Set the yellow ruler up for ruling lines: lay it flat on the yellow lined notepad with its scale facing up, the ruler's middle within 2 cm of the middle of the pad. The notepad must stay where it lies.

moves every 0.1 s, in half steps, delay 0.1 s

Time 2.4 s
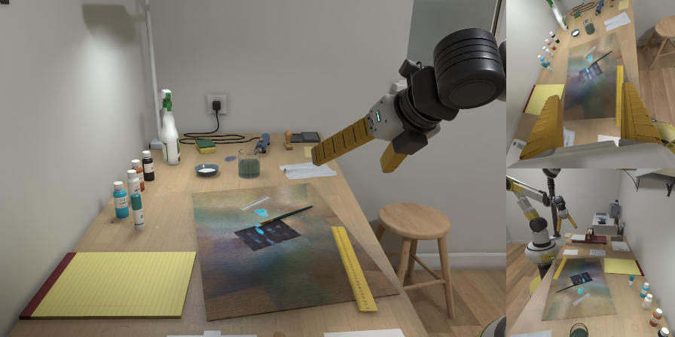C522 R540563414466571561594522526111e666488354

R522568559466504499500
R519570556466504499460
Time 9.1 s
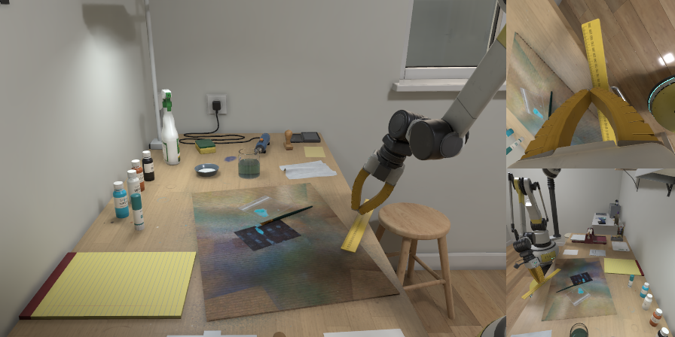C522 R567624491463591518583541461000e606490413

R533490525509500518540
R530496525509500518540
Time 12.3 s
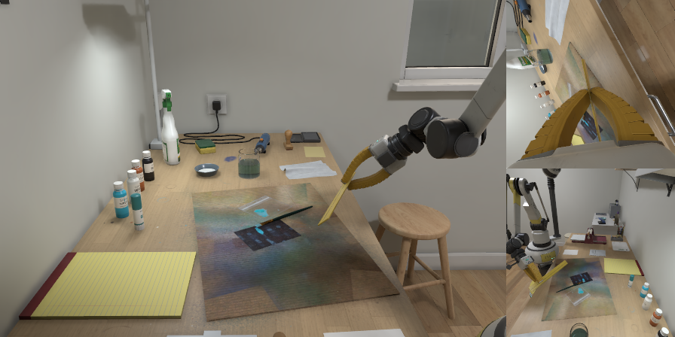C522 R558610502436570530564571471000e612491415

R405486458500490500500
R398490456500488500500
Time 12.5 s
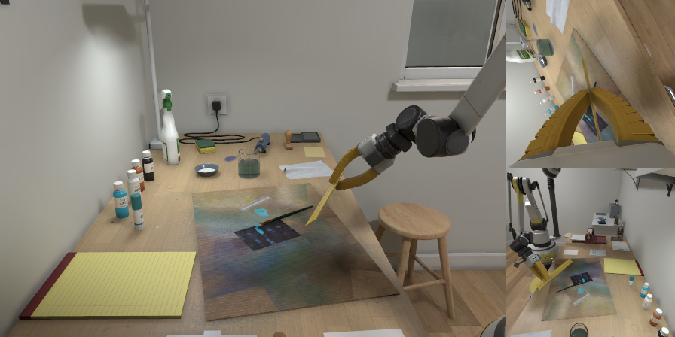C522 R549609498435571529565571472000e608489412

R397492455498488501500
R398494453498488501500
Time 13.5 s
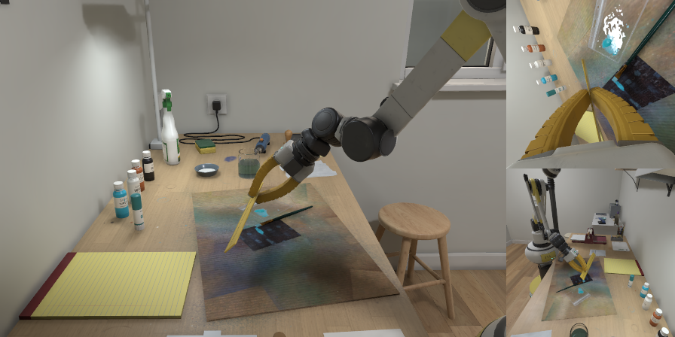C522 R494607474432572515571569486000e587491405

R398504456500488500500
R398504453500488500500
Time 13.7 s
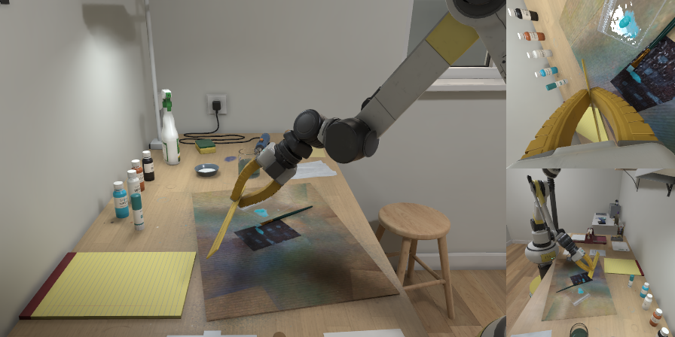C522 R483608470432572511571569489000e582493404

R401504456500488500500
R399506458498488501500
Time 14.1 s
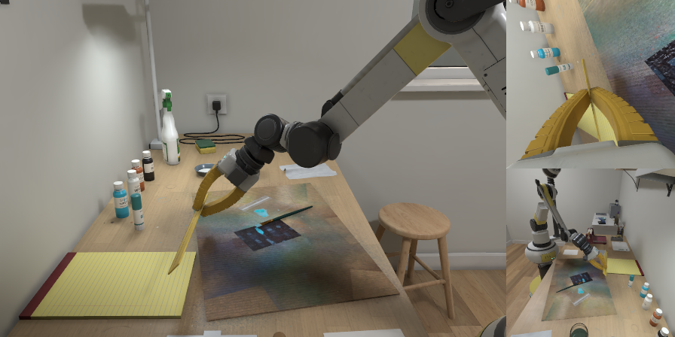C522 R462609460432573505573569494000e572498403

R401512456500490500500
R402516458500492500500
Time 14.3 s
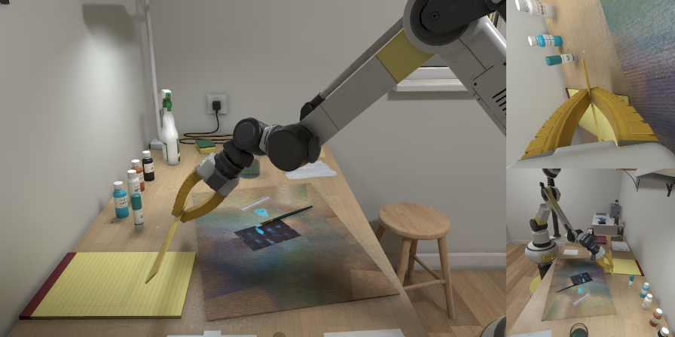C522 R451610456432573503573568497000e567501402

R405520458500494503500
R414526464
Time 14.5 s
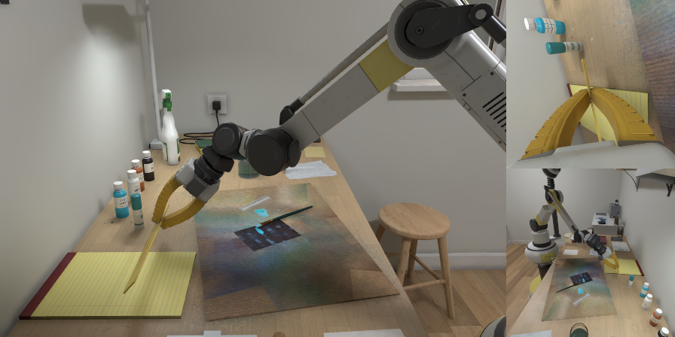C522 R440612451432574501574568499000e561506402

R428530471
R448532477500500500500
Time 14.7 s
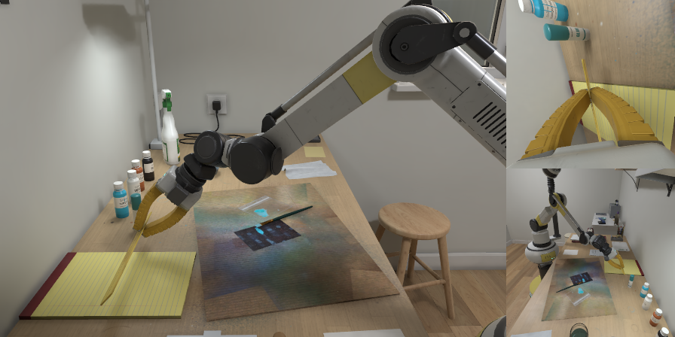C522 R431615447432573500573568500000e556511401

R465534485
R478528492
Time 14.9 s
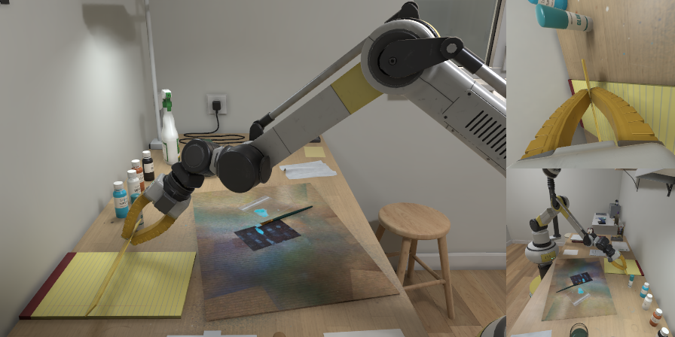C522 R426618445432573500573568500000e552515400

R489522496
hold
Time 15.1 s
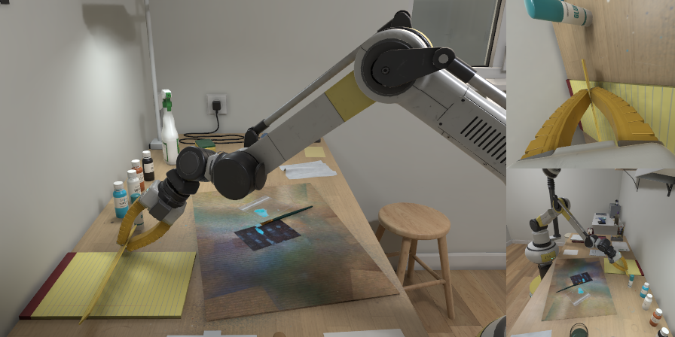C522 R424621444432573500573568500000e549518400

R500502500
hold
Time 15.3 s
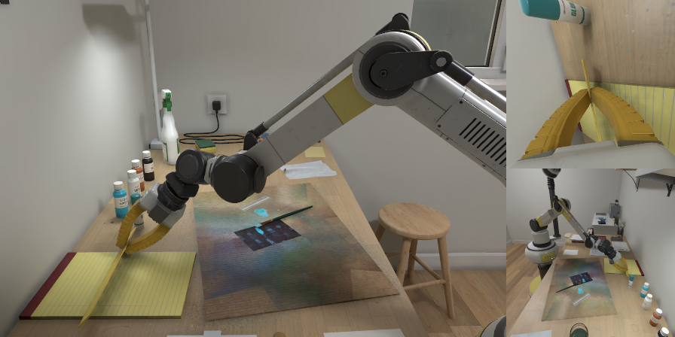C522 R424622444432573500573568500000e549519401

hold
R500502500
R501504502
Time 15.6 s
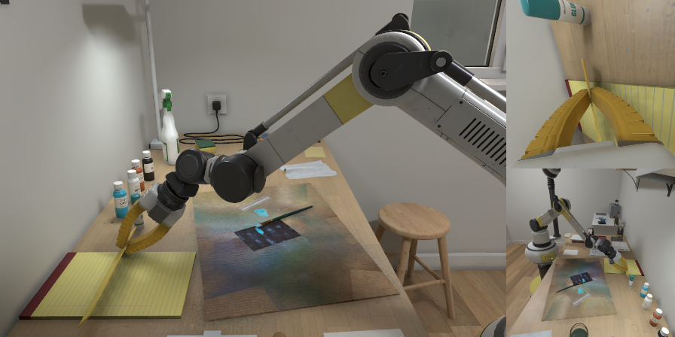C522 R424622444432573500573568500000e549519401

R503506500
R504506502
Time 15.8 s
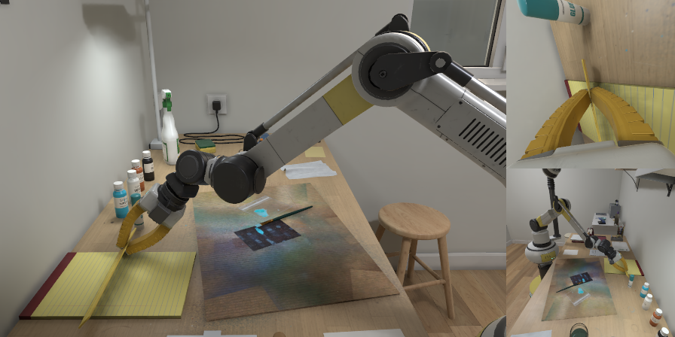C522 R424623444432573500573568500000e549520401

R503506500499500498500
R501506502
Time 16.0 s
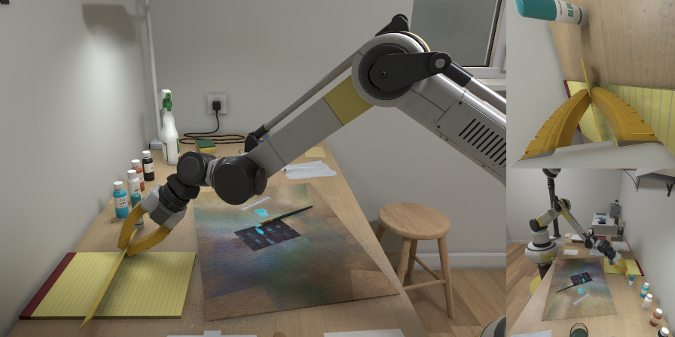C522 R424624444432573500573568500000e549520401

R500508500
R500508500
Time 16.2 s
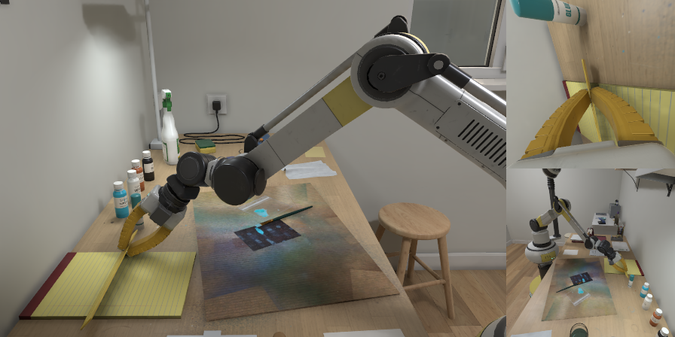C522 R424624444432573500573568500000e548520401

R500508500
R500508500
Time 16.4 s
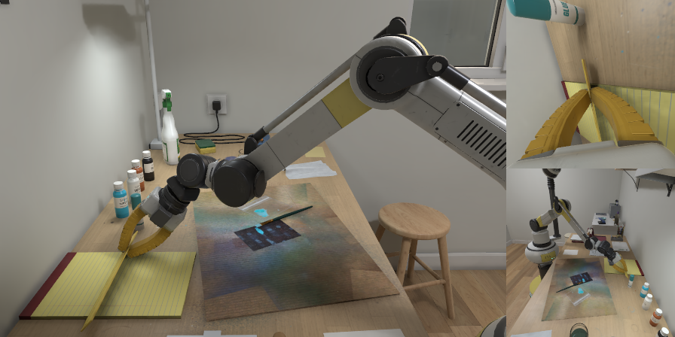C522 R424625444432573500573568500000e548521401

R500510500
R500500500
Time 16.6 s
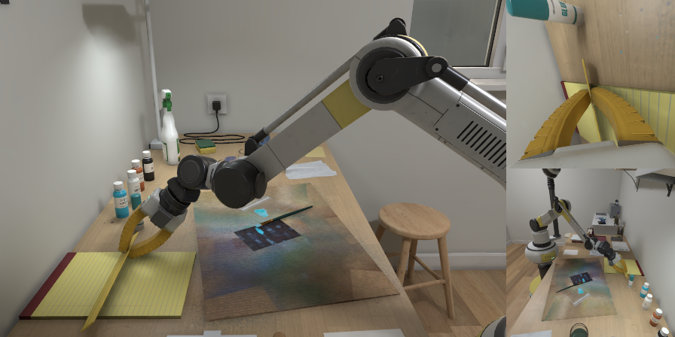C522 R424626444432573500573568500001e548521401

hold
hold
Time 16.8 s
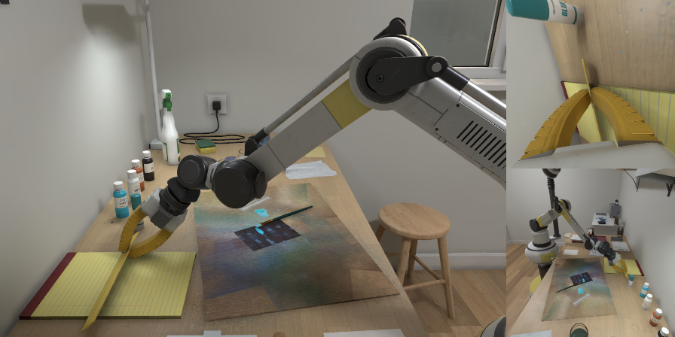C522 R424625444432573500573568500000e548521401

hold
hold
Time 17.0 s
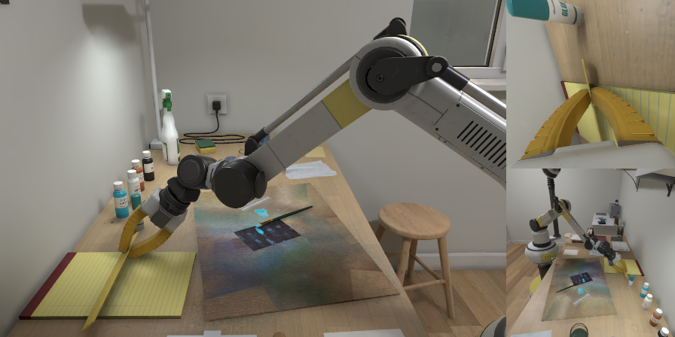C522 R424626444432573500573568500000e548521401

hold
R500498500500500500510
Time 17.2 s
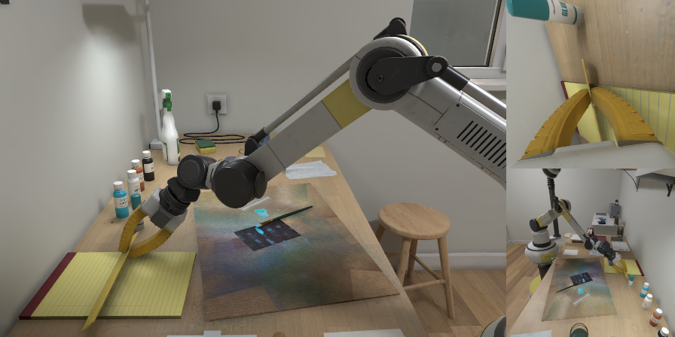C522 R424625444432573500573568500000e548521401

R500496500500500500507
R500494500
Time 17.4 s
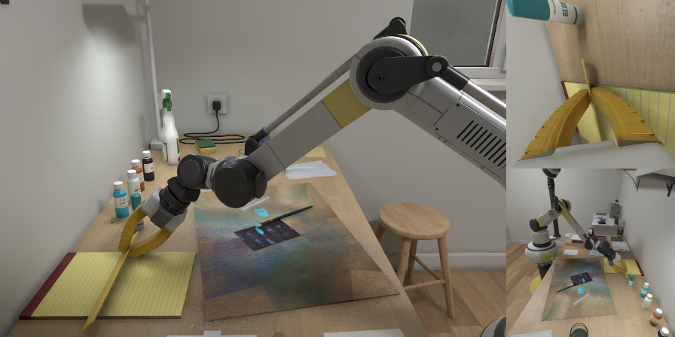C522 R424625444432573500573568500000e548521401

R500492500
hold
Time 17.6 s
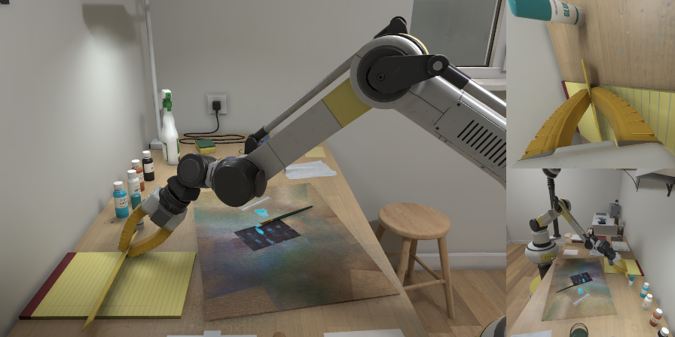C522 R424625444432573500573568500002e548521401

hold
hold
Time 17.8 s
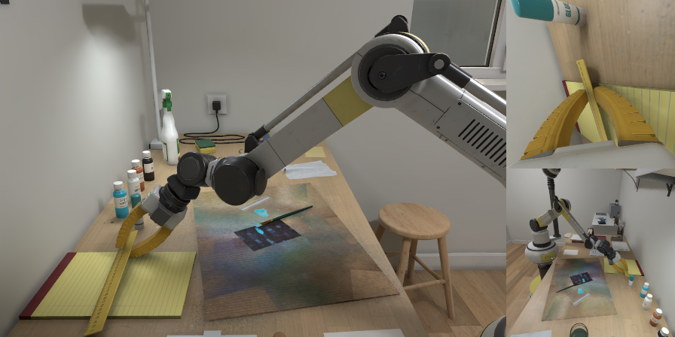C522 R424624444432573500573568500014e548520401

hold
hold
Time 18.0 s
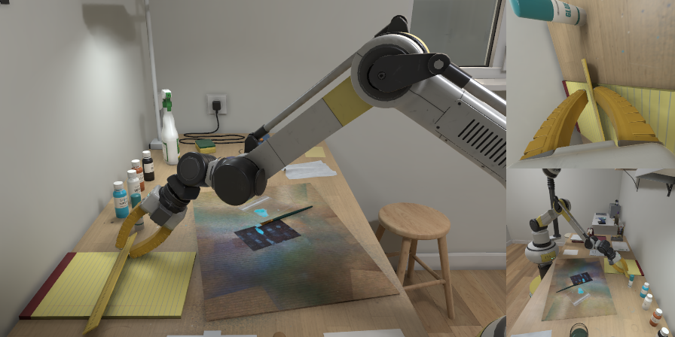C522 R424624444432573500573568500014e548520401

hold
R510498500
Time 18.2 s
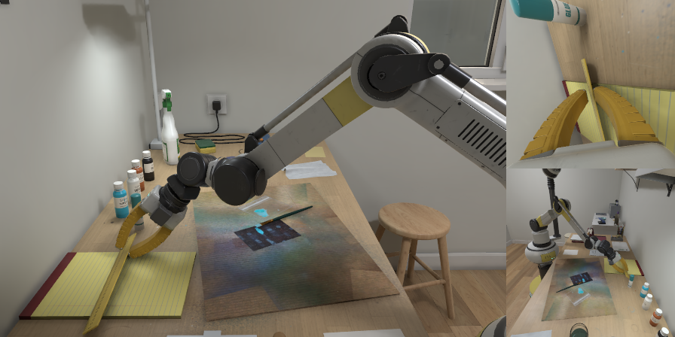C522 R424624444432573500573568500014e548520401

R522496498
R533492499
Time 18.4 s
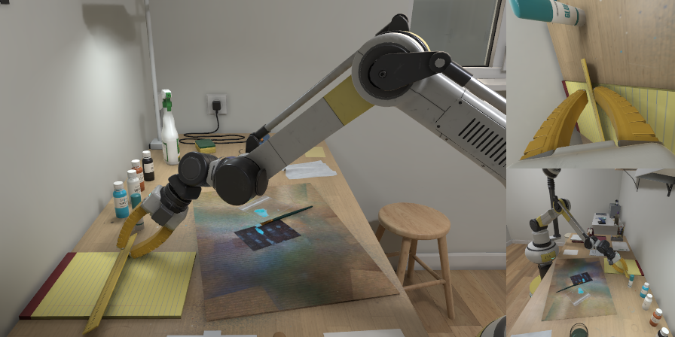C522 R426624444432573500573568500014e549520401

R540488501500500500540
R547474501501500494540
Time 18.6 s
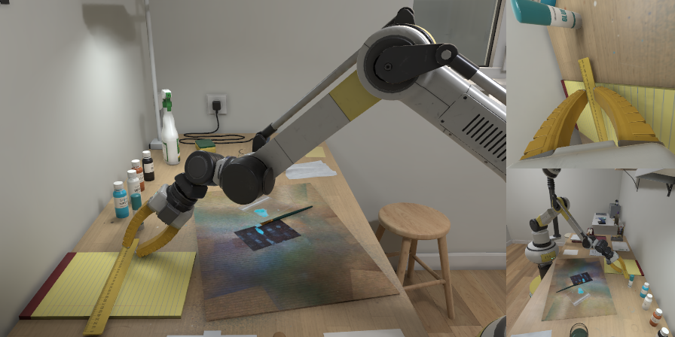C522 R429623444432573500573568500014e550517401

R553458499500500487540
R553440499499500480540
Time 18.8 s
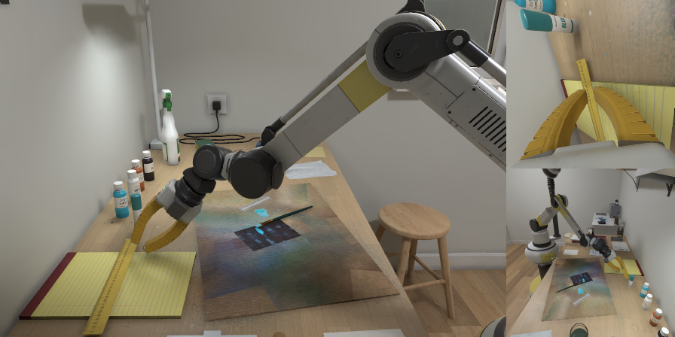C522 R435620444434575501575566500014e553513400

R551428500499500473540
R546422499501500469540
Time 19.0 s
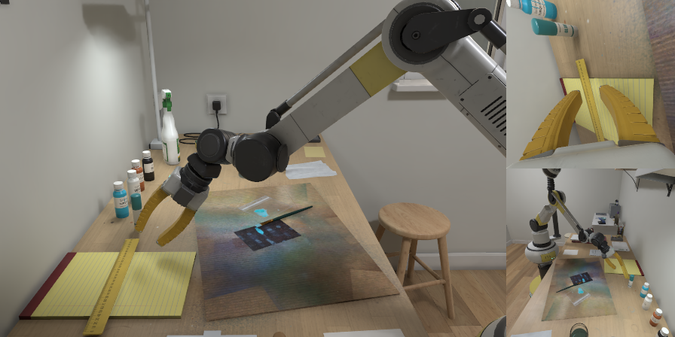C522 R440613444440580500580560499050e558507398

R537426498501500469534
R526444500499500473500
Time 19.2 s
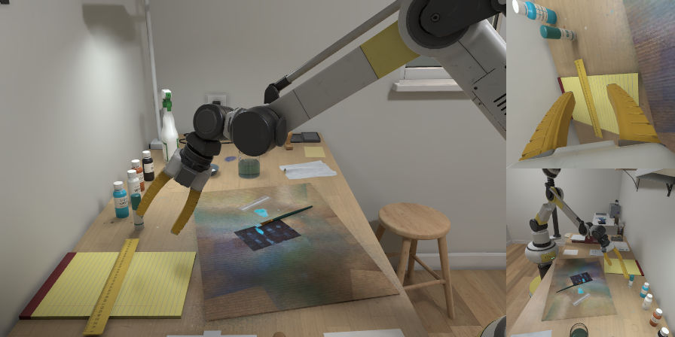C522 R445604444449586500586551500077e562502396

R516464500498500478500
R506482501501500489500
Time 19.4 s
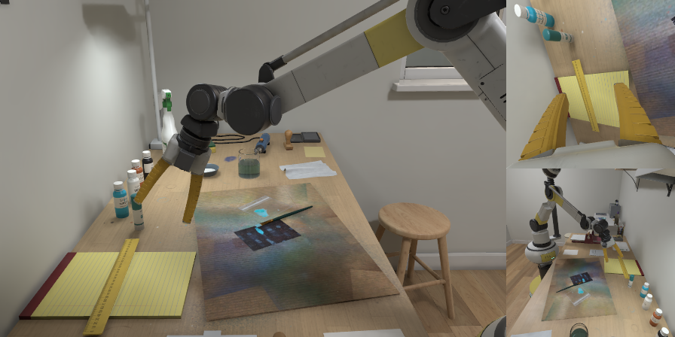C522 R448599444458591500591542499088e564500394

R502494499
R500500500500500500500
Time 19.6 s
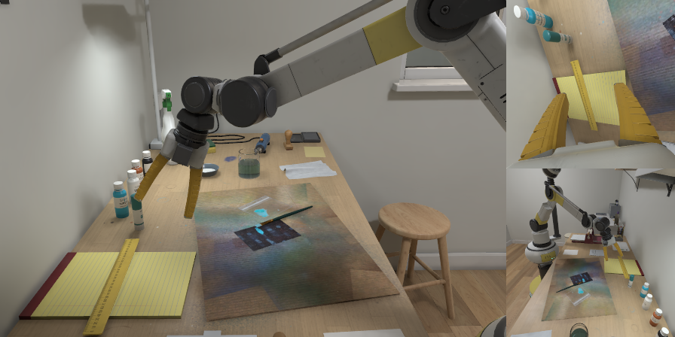C522 R448597444461592500592539499088e564500394

hold
hold
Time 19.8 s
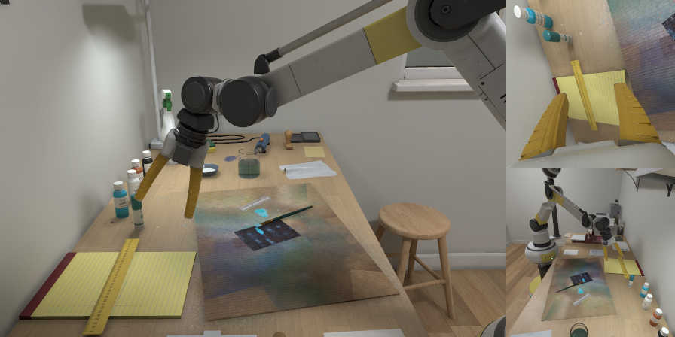C522 R448597444461592500592539499088e564500394

hold
hold
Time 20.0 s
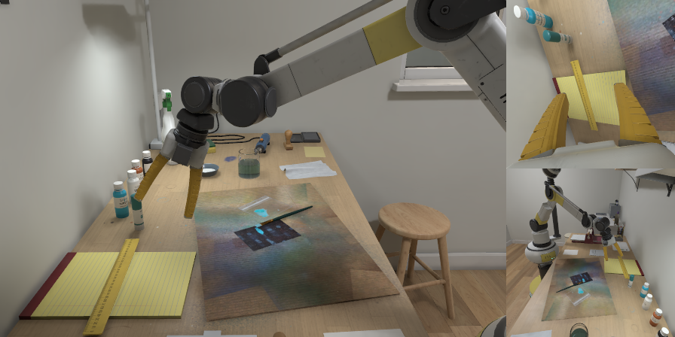C522 R448597444461592500592539499088e563500394

hold
hold
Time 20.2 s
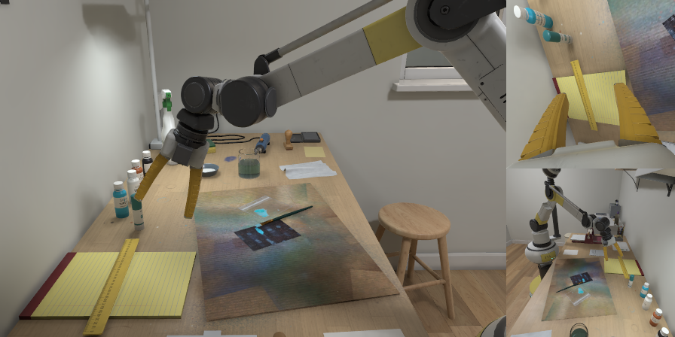C522 R448597444461592500592539499088e563500394

hold
hold
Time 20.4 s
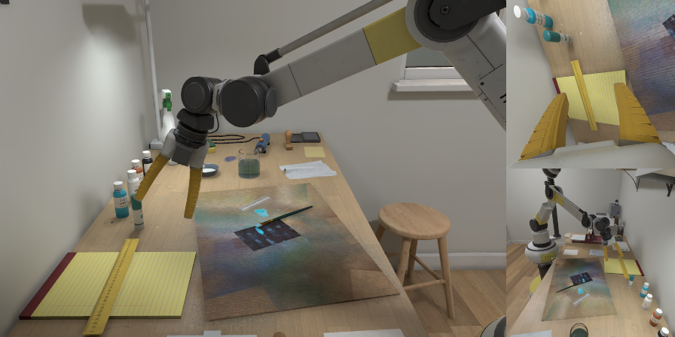C522 R448597444461592500592539499088e563500394

hold
hold
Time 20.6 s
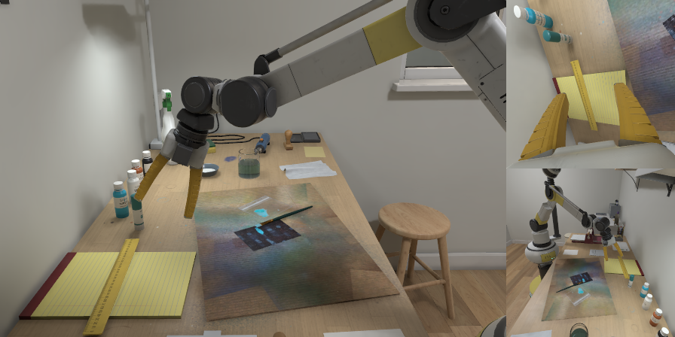C522 R448597444461592500592539499088e563500394

done
